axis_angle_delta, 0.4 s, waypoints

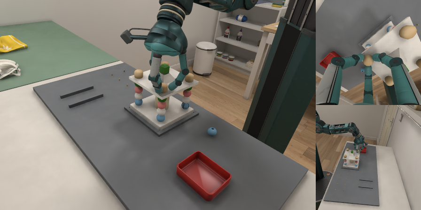R 406 330 156, 0 0 -100, -47 -88 0, 25, tips 0 -21 152, 17 10 153, -19 11 152. Base. Camera 425 835 429, -1 -83 -56, -100 -2 5

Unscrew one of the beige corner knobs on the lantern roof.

position: 0.1 0.0 0.0; rotation: -0.01 0.00 1.00 51.0; gripper: 0.5; thumb: 0.0 1.7 -0.8; index: -1.7 -1.0 -1.1; middle: 2.0 -1.1 -1.1
base: 0.0 0.0 0.0
